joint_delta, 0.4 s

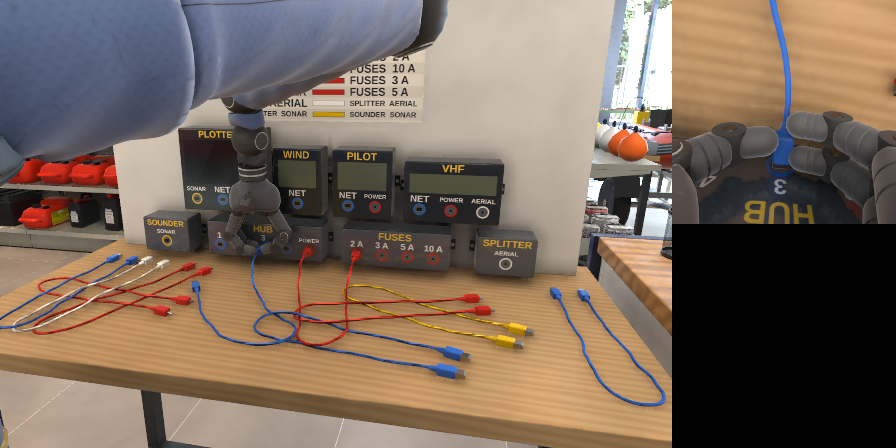R joints 102 24 -111 90 -69 5 59, 868 -86 40, 12 2 -99, -12 99 1, 7, tips 0 -16 159, 15 11 159, -15 15 160. Torso joints 651. Base. Camera -103 -538 413, 93 26 -28, 27 -96 0

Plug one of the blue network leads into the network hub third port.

R497493499479501504488493t500523485i500483489m500479488 B500500500
